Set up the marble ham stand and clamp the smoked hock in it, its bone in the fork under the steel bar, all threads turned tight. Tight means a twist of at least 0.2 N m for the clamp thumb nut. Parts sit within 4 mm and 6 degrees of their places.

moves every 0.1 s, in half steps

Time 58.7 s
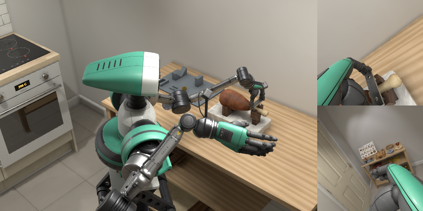C534 R561704496581538545552492415096t515488623i521606624m504606625r487607622l472604602e452736454 L599796673502600500432501427080t515499624i523403627m506405625r490457556l478458551e504785665

L478488522
L484494514
hold
L500500500i501500500
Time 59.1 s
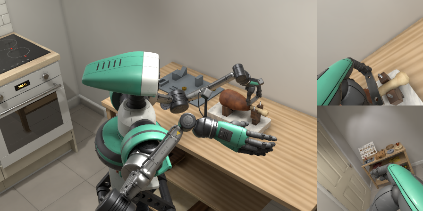C534 R560704496581538545552492415096t515488623i521606624m504606625r487607622l472604602e452736454 L595794676503600499432501427080t515499624i523403627m506405625r490457556l478458551e502786667

hold
hold
hold
L508500490498500498500
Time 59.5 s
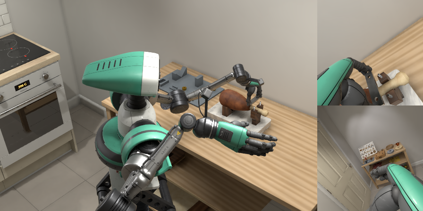C534 R561704496581538545552492415096t515488623i521606624m504606625r487607622l472604602e452736454 L596794676503600499432501427080t515499624i524403627m506405625r490457556l478458551e502786667

L516502480498498498500
L518502478500496498500
L516502482
L510504492500500498500
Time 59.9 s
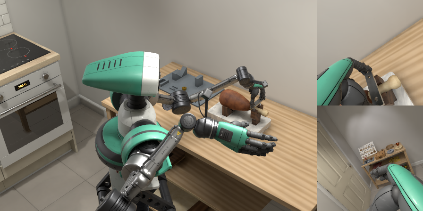C534 R561704496581538545552492415096t515488623i521606624m504606625r487607622l472604602e452736454 L599795672504600498433501426080t515499624i524403627m506405625r490457556l478458551e504785664

L502504500
L498506506
L498506506
L500508502
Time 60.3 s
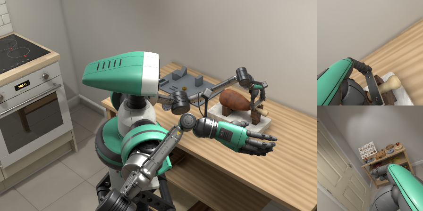C534 R561704496581538545552492415096t515488623i521606624m504606625r487607622l472604602e452736454 L599796673505600498433502426080t515499624i524403627m506405625r490457556l478458551e504786664

L500508498
L500506498
hold
hold
hold
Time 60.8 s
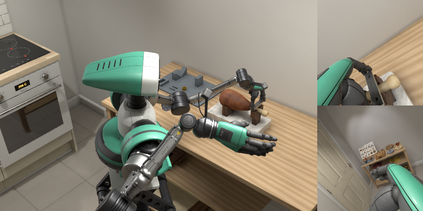C534 R561704496581538545552492415096t515488623i521606624m504606625r487607622l472604602e452736454 L599798673505600498433502426080t515499624i524402627m506404625r490457556l478458551e503786664

L500508500
L500516500
L500518500
L500512502t501488500i499500500m500507500
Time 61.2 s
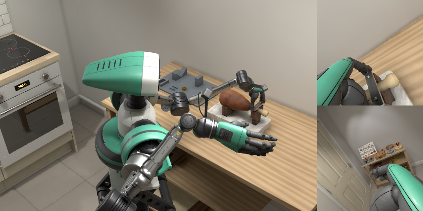C534 R561704496581538545552492415096t515488623i521606624m504606625r487607622l472604602e452736454 L599801673505600498433502426080t515499624i524402627m506404625r490457556l478458551e502787664

L500506500t500496500m500502500
Lt500501500i500499500m500499500
Lt500502500m500499500
Lt500502500i501499500m500498500
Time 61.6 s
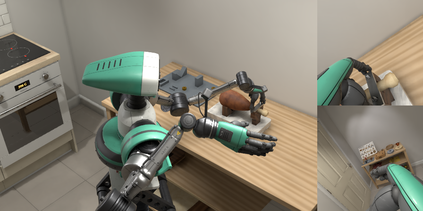C534 R561704496581538545552492415096t515488623i521606624m504606625r487607622l472604602e452736454 L600801673505600498433502426083t516500624i523401627m506403625r490457556l478458551e502788664

Lt500502500m500498500
Lt500506500i500498499m500495500r500501501l500501501
Lt500508500i500496499r500500503
Li500494498r500501504l500501504
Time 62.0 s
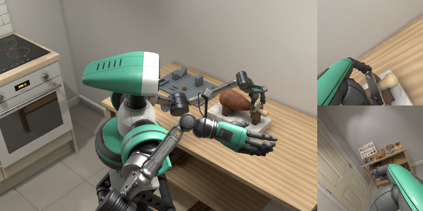C534 R561704496581538545552492415096t515488623i521606624m504606625r487607622l472604602e452736454 L599801673505600498433502426094t515508624i524400626m506398625r490457558l478459552e502788664

Li500494498r500502507l501503505
Li500496499l501501506
Lr500501504
Li500499500r500500502l500500503
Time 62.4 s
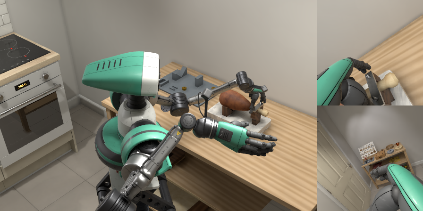C534 R561704496581538545552492415096t515488623i521606624m504606625r487607622l472604602e452736454 L599801673505600498433502426096t515509624i524396625m506397625r490460564l479461558e502788664

Li500502500r500500502
hold
L500498500
L500482500i500497499
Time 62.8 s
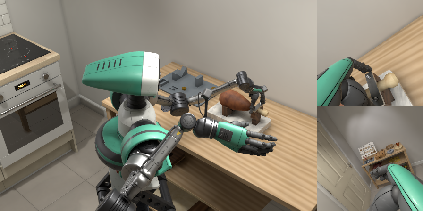C534 R561704496581538545552492415096t515488623i521606624m504606625r487607622l472604602e452736454 L599801673505600498433502426095t515509624i523402627m506397625r490460566l478461559e502788664

L500464500
L500446500
L500440500
L500448500
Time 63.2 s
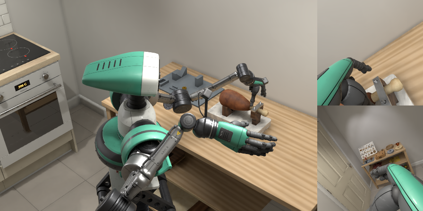C534 R561704496581538545552492415096t515488623i521606624m504606625r487607622l472604602e452736454 L600790673505600498433502426095t515509624i523401626m506397625r490460566l478461559e505783664

L500462500
L500480500
L500492500
hold
hold
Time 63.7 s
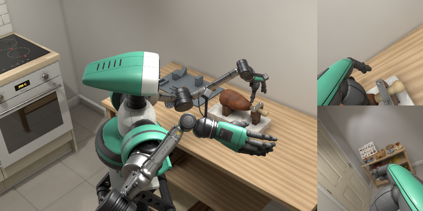C534 R561704496581538545552492415096t515488623i521606624m504606625r487607622l472604602e452736454 L599786673505600498433502426095t515509624i523401626m506397625r490460566l478461559e507781664

B500500499
B503497490
B507492473
B511487456
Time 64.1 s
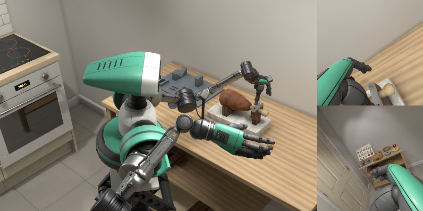C534 R558703490583538540547491412096t515488623i521606624m504606625r487607622l472604602e449736453 L606786664505600497429502430095t515509624i523401626m506397625r490460566l478461559e512781661

B514483445
B515481441
B514482443
B512485452
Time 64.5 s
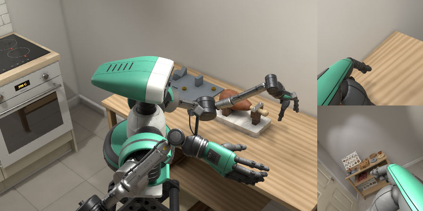C534 R550704465589538526531492405096t515488623i521606624m504606625r487607622l472604602e435736450 L627786628504600497418502443095t515509624i523401626m506397625r490460566l478461559e533781643

B508490467
B504496485
hold
hold
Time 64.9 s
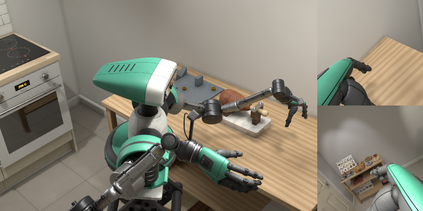C534 R546704460590538522527492404096t515488623i521606624m504606625r487607622l472604602e430736449 L631786620504600497415502447095t515509624i523401626m506397625r490460566l478461559e540781636

hold
L500500498
hold
hold
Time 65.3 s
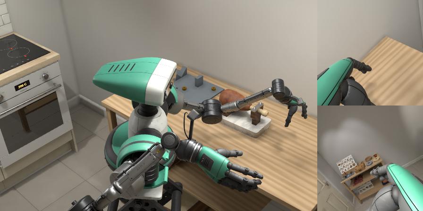C534 R547704460590538522527492404096t515488623i521606624m504606625r487607622l472604602e430736449 L631786620504600497415502447095t515509624i523401626m506397625r490460566l478461559e539781637

hold
hold
L486494516504496498500t500494501i500500499m500505500
L470490534508492494500t500488501i500505499m500510500
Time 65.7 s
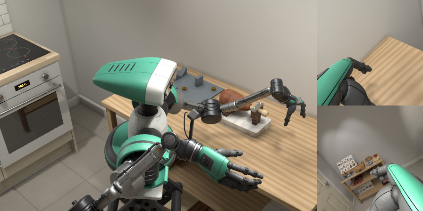C534 R547704461590538522527492404096t515488623i521606624m504606625r487607622l472604602e430736449 L629785623506600499417504445089t516506625i523403627m506400625r490460566l478461559e539782638

L455484553512488492500t499488500i500506499m500512500
L443482565514484490500t499491499m500512500
L437480573516482488500t500491499i501507499m500512500
L433480577518482488500t500488500i501510500m500512500
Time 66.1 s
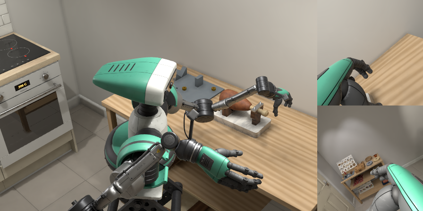C534 R546704461590538522527492404096t515488623i521606624m504606625r487607622l472604602e430736449 L617781638514598511425518437063t515492624i524411626m506416626r490460566l478461559e531787648

L433478577518482490500t500489500i500511500m500505500
L435478577518482490500t500496500i500510500m500505500
L435478579518480488500t500498500i500505500
L435478579518480488500t500501500i500500499m500501500e445500559
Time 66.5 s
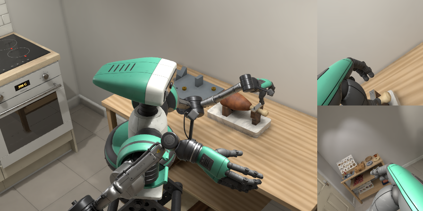C534 R547704460590538522527492404096t515488623i521606624m504606625r487607622l472604602e430736449 L603777655521594526437533430047t515485624i524422626m506423626r490460566l478461559e520790660

L433480577518480490500t500495499i500502499m500503499r500500499l500500499e441494559
L433480577518480490500t500499500i500502500m501501500r499500500l501500500
L435480577518482488500t500498500m500502500
L437480577518482488500t500493499i499504500m500504499r500500498l500499499
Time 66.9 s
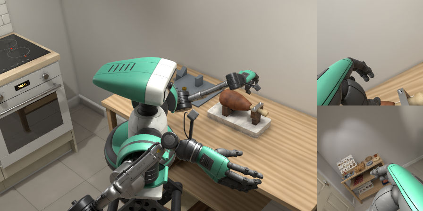C534 R546704461590538522527492404096t515488623i521606624m504606625r487607622l472604602e430736449 L589772673525588541450548428043t515482624i524424625m506424625r490460566l479461559e506789672

L435484579514482490500t500500501i500501500m500499500r500500501l500500501
L435490579512480492500t500502500i500499500m500499500r500500501l500500501
L435498579508482494500
L437506581504482496500i500499500
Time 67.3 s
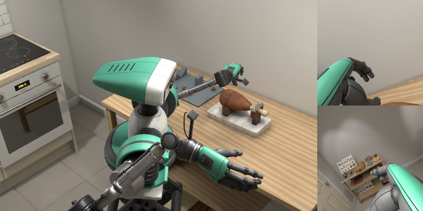C534 R546704461590538522527492404096t515488623i521606624m504606625r487607622l472604602e430736449 L575770690525583550463556426043t515482624i524424625m506424625r490460566l479461560e490789678

L437516581500482496500
L437524581498484498500
L437532579492486500500e440526479
L439538579488486502500e450524477
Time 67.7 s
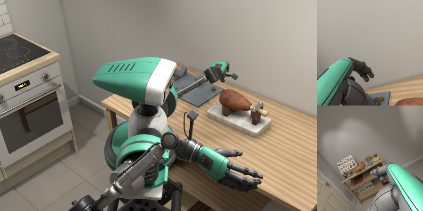C534 R546704461590538522527492404096t515488623i521606624m504606625r487607622l472604602e430736449 L561776708520585549473553420044t515483624i524424625m506424625r490460566l479461560e475795674

L443544577484486504500e460522475
L445546575482488504500e466518474
L445548575482488504500e470516478
L443550575482488504500e476512482
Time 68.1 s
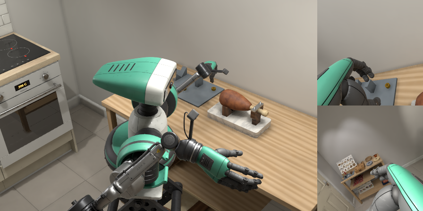C534 R546704461590538522527492404096t515488623i521606624m504606625r487607622l472604602e430736449 L548787724513591539479541411044t515483624i524424625m506424625r490460566l479461560e468799669

L443548575482488504500
L443548575482490504500
L445548573482490504500
L445548573482488504500
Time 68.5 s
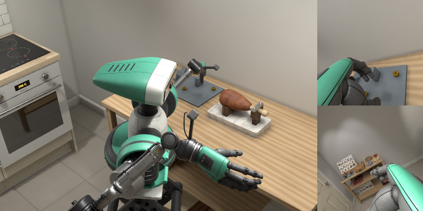C534 R546704461590538522527492404096t515488623i521606624m504606625r487607622l472604602e430736449 L536798740508596526485526405044t515483624i524424625m506424625r490460566l479461560e465801667

L443548575482488504500
L443548575482488504500e498488514
L445546575482488504500e500482520
L445546573482490504500e504480522
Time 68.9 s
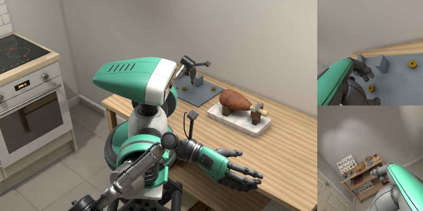C534 R546704461590538522527492404096t515488623i521606624m504606625r487607622l472604602e430736449 L525807754503599513492513401044t515483624i524424625m506424625r490460566l479461560e465798670

L447544571484490502500
L451542565486490502500
L463532549488492504500
L476520534492494502500
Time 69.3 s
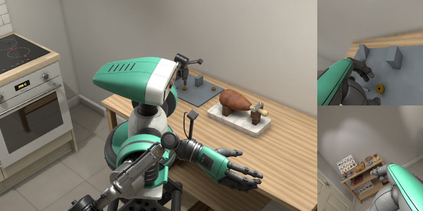C534 R546704461590538522527492404096t515488623i521606624m504606625r487607622l472604602e430736449 L514817768501600500499500400044t515483624i524424625m506424625r490460566l479461560e468793675

L488510518
hold
hold
hold
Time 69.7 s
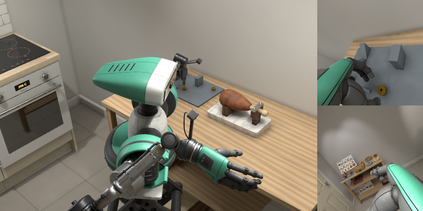C534 R546704460590538522527492404096t515488623i521606624m504606625r487607622l472604602e430736449 L513818769501600500500500400044t515483624i524424625m506424625r490460566l479461560e468793676

L502516502
L502534502
L500544502
L500544500
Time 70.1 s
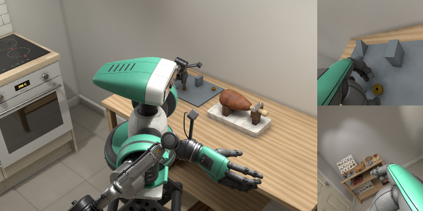C534 R546704461590538522527492404096t515488623i521606624m504606625r487607622l472604602e430736449 L513825770500600500500500400044t515483624i524424625m506424625r490460566l479461560e469794675

L500538500
L500528500
L500514500
hold
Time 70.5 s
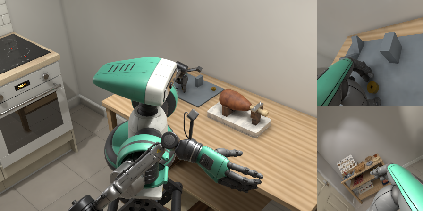C534 R546704461590538522527492404096t515488623i521606624m504606625r487607622l472604602e430736449 L513830770501600500500500400044t515483624i524424625m506424625r490460566l479461560e469795673

hold
Lt500497500i500502500m500502500
Lt500492500i500508500m500508500
Lt500488500i500512500m500511500
Lt500489500i500511500m500510500
Lt501491498i499504499m500504499r500500499l500500499
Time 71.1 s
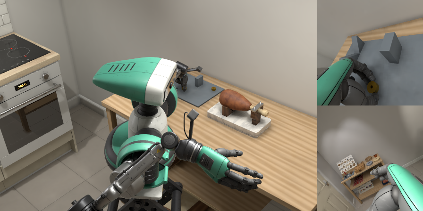C534 R546704461590538522527492404096t515488623i521606624m504606625r487607622l472604602e430736449 L513830770501600500500500400023t515472624i524435625m506435625r490460566l479461560e469795673

Lt502477492i498511496m500510495r500500497l501500497
Lt505463483i497518493m499517492
Lt504463482i498521492m499518491r500500497l501499497
Lt504463481i497522491m499519491r500500497l501500497
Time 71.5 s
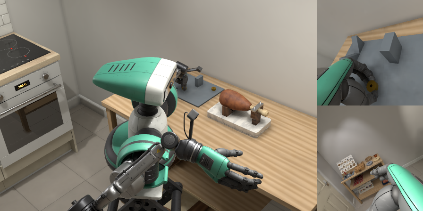C534 R546704461590538522527492404096t515488623i521606624m504606625r487607622l472604602e430736449 L513830770501600500500500400017t516468623i523435625m505436624r490460563l479461557e469795673

Lt503470486i498519493m500516493l501500498
Lt502478491i498515495m501512495r500500497l500500498
L500496498t501483494i499513496m501509497l500500498
L504478496t500484495i498511497m501508497r500499497l500500498
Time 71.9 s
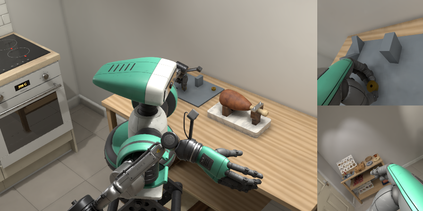C534 R546704461590538522527492404096t515488623i521606624m504606625r487607622l472604602e430736449 L513830770501600500500500400018t516469623i524435625m506437624r490460560l479460554e469795673

L510456490500502502500t500485496i498509498m500507498r500499497l500499498
L530442472500504502500t500486496
L549440451500506500500t501486496i499508498m500506498r500499498l500499499e500498502
L561438441500508500500l500499499
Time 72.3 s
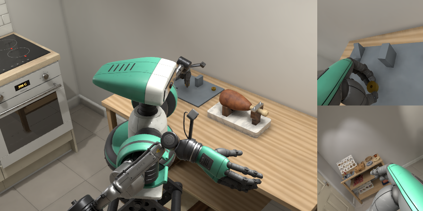C534 R546704461590538522527492404096t515488623i521606624m504606625r487607622l472604602e430736449 L519819764500600501497501400019t515470624i524436625m506436625r490459557l478459552e469795674

L563438437498508500500t502484495m500507497r500499499
L565438435498508500500t502483495i498509497m500508497r500498499
L565438435498508500500t502482494l500499500
L565438435498508500500
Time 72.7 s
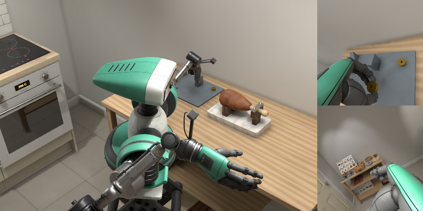C534 R546704461590538522527492404096t515488623i521606624m504606625r487607622l472604602e430736449 L533806750500600500492500400019t515470624i524436625m506436625r490457556l478458551e472794675

L567438435498508500500
L569440435500510500500e528478520
L569446433500510500500e530476522
L569454431498508500500e536476518
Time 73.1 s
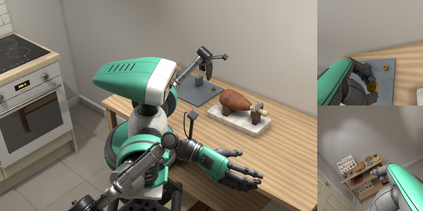C534 R546704461590538522527492404096t515488623i521606624m504606625r487607622l472604602e430736449 L547793735500600501485501401019t515470624i524436625m506436625r490457556l478458551e479790679

L573460429498508498500e540476515
L575468427498510498500
L575480425498510500500
L577490423500510500500
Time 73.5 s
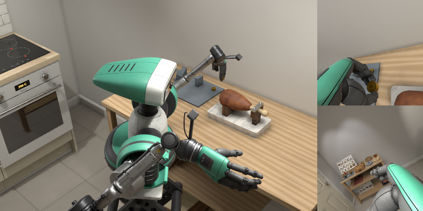C534 R546704461590538522527492404096t515488623i521606624m504606625r487607622l472604602e430736449 L561787721500600500479500402019t515470624i524436625m506436625r490457556l478458551e488785682

L577498423500510500500
L577506425498510498500
L579512425498510498500
L579516425498510498500
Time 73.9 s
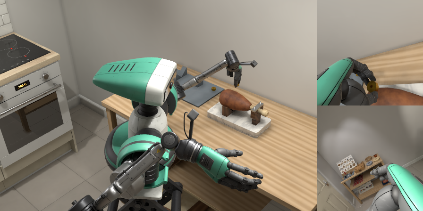C534 R546704461590538522527492404096t515488623i521606624m504606625r487607622l472604602e430736449 L578787704500600500472500404019t515470624i524436625m506436625r490457556l478458551e499781681

L577516425498510498500
L575514427498510498500
L569514433500508498500
L553510447500506500500
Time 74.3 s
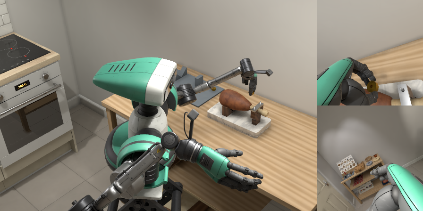C534 R547704461590538522527492404096t515488623i521606624m504606625r487607622l472604602e430736449 L596791687500600500465500406019t515470624i524436625m506436625r490457556l478458551e512782674

L536506464500506500500
L518504482t502485495m499507497
Lt502488497i499507498m499506498
L500500500
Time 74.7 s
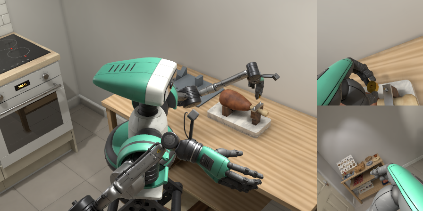C534 R547704461590538522527492404096t515488623i521606624m504606625r487607622l472604602e430736449 L601792681500600500462500407019t515470624i524436625m506436625r490457556l478458551e516782671

hold
L500500498t501487496
L506502490
L514506482
